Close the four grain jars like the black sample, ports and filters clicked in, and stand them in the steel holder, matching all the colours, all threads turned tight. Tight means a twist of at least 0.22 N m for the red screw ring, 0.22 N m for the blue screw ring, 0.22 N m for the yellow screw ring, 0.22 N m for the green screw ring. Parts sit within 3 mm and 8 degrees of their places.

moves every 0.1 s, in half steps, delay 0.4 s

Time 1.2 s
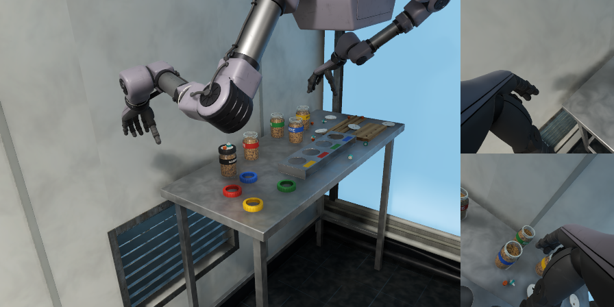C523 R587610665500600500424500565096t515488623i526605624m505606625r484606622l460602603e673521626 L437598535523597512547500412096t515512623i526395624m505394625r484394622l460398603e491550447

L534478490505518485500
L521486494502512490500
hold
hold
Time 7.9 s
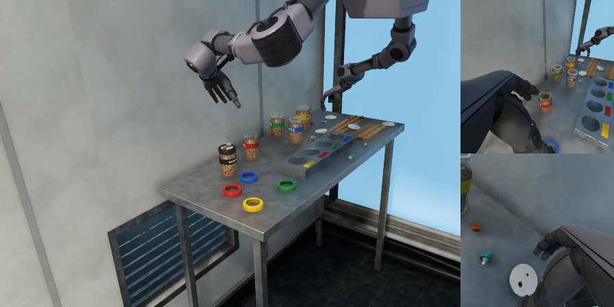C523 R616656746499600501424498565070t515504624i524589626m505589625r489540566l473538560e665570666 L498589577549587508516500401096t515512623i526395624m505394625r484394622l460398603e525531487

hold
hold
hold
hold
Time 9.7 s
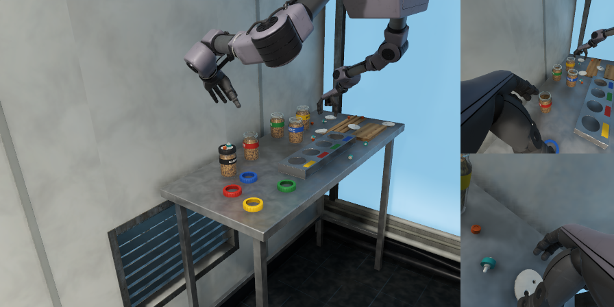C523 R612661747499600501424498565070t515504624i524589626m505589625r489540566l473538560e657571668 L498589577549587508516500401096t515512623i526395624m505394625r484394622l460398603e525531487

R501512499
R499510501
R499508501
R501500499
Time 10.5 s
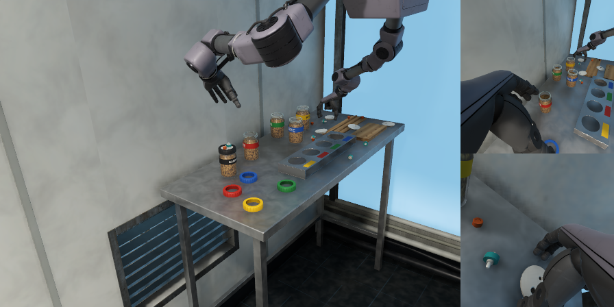C523 R611665747499600501424499565072t516502624i524589626m505589625r489540566l473538560e653570670 L498589577549587508516500401096t515512623i526395624m505394625r484394622l460398603e525531487

hold
R499500499500498500500t500503500m500499500
Rt500506500i500496500m500495500
R500500500t500506500
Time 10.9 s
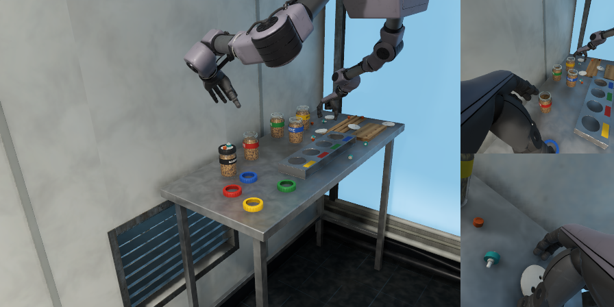C523 R612665747499600501424499565071t515504624i524589626m505589625r489540566l473538560e653570670 L498589577549587508516500401096t515512623i526395624m505394625r484394622l460398603e525531487

Rt500506500m500495500
Rt500505500i500496500m500495500
Rt500505500i500496500m500495500
Rt500505500i500496500m500495500
Rt500505500i500495500m500495500
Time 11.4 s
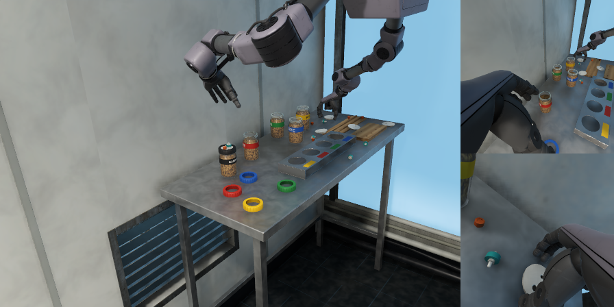C523 R612665747499600501424499565061t515509624i524586626m505584625r489540566l473538560e653570670 L498589577549587508516500401096t515512623i526395624m505394625r484394622l460398603e525531487

Rm500495500
Rt500499500i500495500m500500499
Ri500495500m500501500
Ri499494500
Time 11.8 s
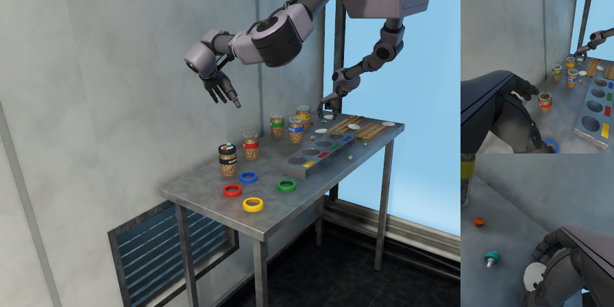C523 R612665747499600501424499565053t515512624i524581626m505579625r489540566l473538560e653570670 L498589577549587508516500401096t515512623i526395624m505394625r484394622l460398603e525531487

Ri499494500
Ri499494500
R500498500i499494500
R500480500i499493500
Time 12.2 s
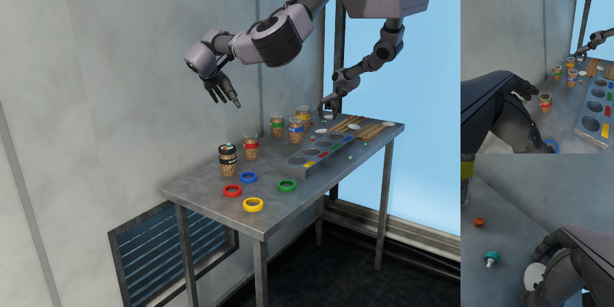C523 R612665747499600501424499565050t515512624i523575626m505580625r489540566l473538560e653570670 L498589577549587508516500401096t515512623i526395624m505394625r484394622l460398603e525531487

R499456499i499493500
R490430490t500507500i500498499m500497499
R478412479t500514499i500496498m500493499r500500497l500500498
R457404463t501520497i499493497m500490498
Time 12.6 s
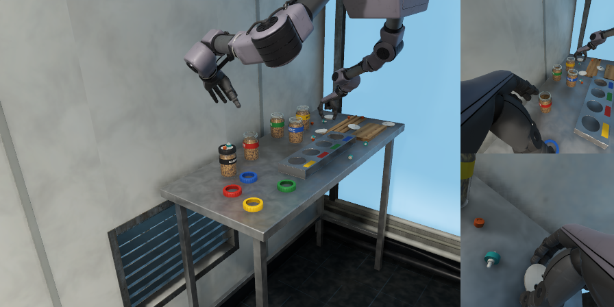C523 R611664747499600501424499565048t515511624i522568626m505579626r489540566l473538560e655570669 L497589577549587508516500401096t515512623i526395624m505394625r484394622l460398603e525531487

R441410449t500500501i500497500m500499500r500500501l500499500
R423426432t500497501m500499501r500500502l500500501
R413440425t499497501i500500501m500497501
R409452421t500505500i500498501m500496501
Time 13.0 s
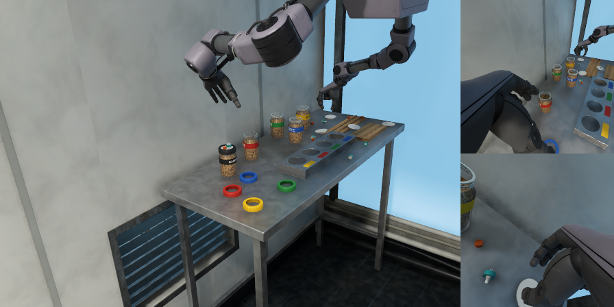C523 R607647742499600501424499565029t515523623i522561624m505573624r489540564l473538558e666572662 L498589577549587508516500401096t515512623i526395624m505394625r484394622l460398603e525531487

R409462421t500506500i500497501m500495500
R419482431499500499500t500505500i500496500m500495500
R432502443t500505500i499494500m500495500
R457520463t500505500i499494500m500495500
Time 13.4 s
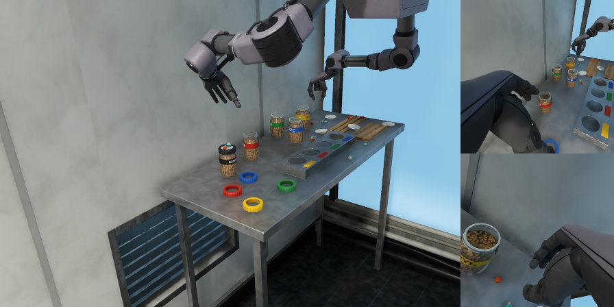C523 R590633727499600501424498565027t515523624i522560625m505570625r489540566l473538559e660576649 L498589577549587508516500401096t515512623i526395624m505394625r484394622l460398603e525531487

R481530482t500505500i499495500m500495500
R496522496t500504500m500495500
Rt500504500m500495500
Rt500505500i500499500m500495500
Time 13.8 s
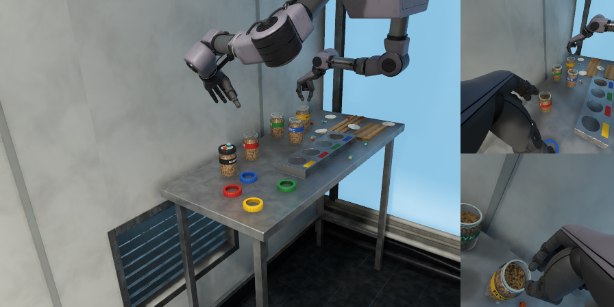C523 R576632715500600501424499565015t515529624i521554626m505564625r489540566l473538559e647579638 L497589577549587508516500401096t515512623i526395624m505394625r484394622l460398603e525531487

Rt500505500m500495500
Rt499500500i501507500m500501500
R501490501t500495500i501512500m500506500
R501480501t500491500i502517501m500510500
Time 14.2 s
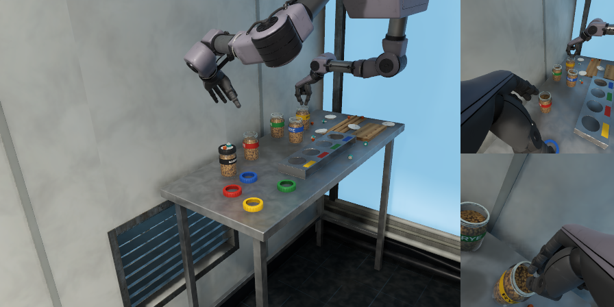C523 R575635715500600501424499565005t515535624i521551626m505558626r489540566l473538559e646579638 L498589577549587508516500401096t515512623i526395624m505394625r484394622l460398603e525531487

R505474506t500489500i501513500m500511500
R512474510t500488500i501511500m500511500
R521484516t500488500i501510499m500511500
R528498524t500488500i501511500m500511500
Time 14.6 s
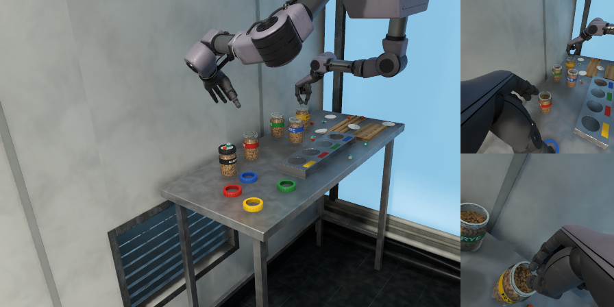C523 R576633715500600501424499565015t515532624i522562626m505562625r489540566l473538559e646579638 L498589577549587508516500401096t515512623i526395624m505394625r484394622l460398603e525531487

R540516534t500489500i501511500m500511500
R548530543t500489500i501511500m500511500
R552538544500502503500t500490500i501510500m500510500
R554540546
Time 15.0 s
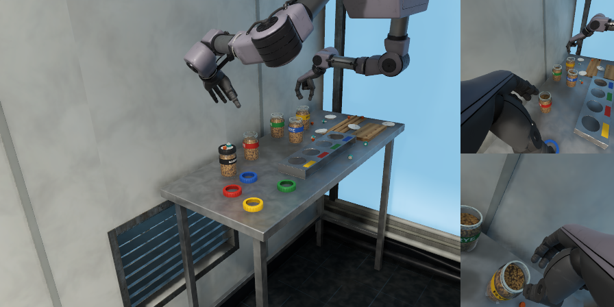C523 R580630718500600501424499565043t515518624i523576625m505576625r489540566l473538559e651579641 L498589577549587508516500401096t515512623i526395624m505394625r484394622l460398603e525531487

R555540544t500496500
R554540546
R554540546
R554540546
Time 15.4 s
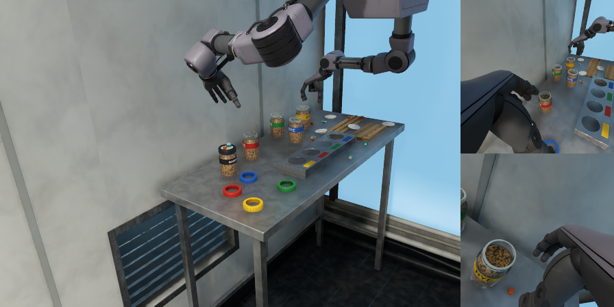C523 R590637727499600501424499566067t515506625i524588626m505588626r489540566l473538559e659577649 L498589577549587508516500401096t515512623i526395624m505394625r484394622l460398603e525531487

R552540544
R550536541
R543532537
R539530532
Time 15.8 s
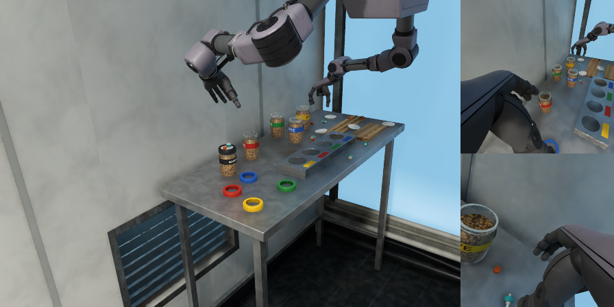C523 R602646737498600501424499566070t515504624i524589626m505589626r489540566l473538559e664574657 L498589577549587508516500401096t515512623i526395624m505394625r484394622l460398603e525531487

R532524528
R526520522
R518514516
R512510510
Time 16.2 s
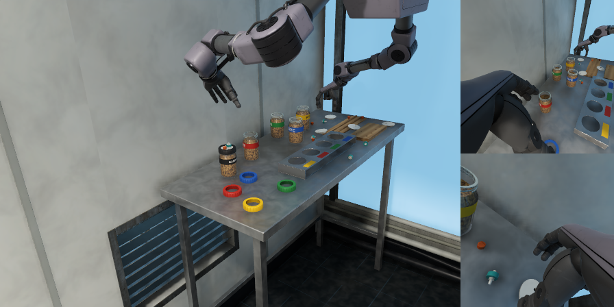C523 R611653745498600501424498566070t515504624i524589626m505589626r489540566l473538559e664571664 L498589577549587508516500401096t515512623i526395624m505394625r484394622l460398603e525531487

R508506506
hold
hold
hold
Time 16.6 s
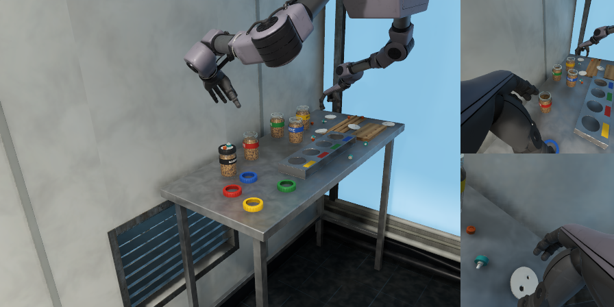C523 R615656749498600501425498566070t515504624i524589626m505589626r489540566l473538559e663569668 L498589577549587508516500401096t515512623i526395624m505394625r484394622l460398603e525531487

R500502500
R500506500
R499508501
R499510499
R500510500
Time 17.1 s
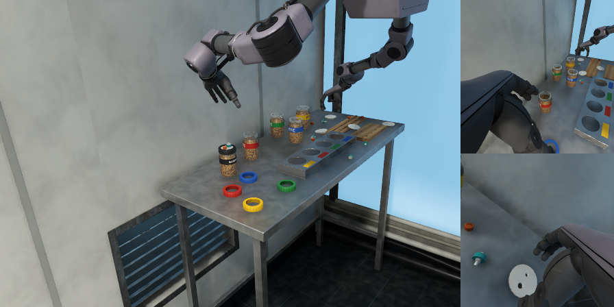C523 R616657749499600501425498566070t515504624i524589626m505589626r489540566l473538559e663569668 L498589577549587508516500401096t515512623i526395624m505394625r484394622l460398603e525531487

R500510500
R500510500
R500510500
R500512500
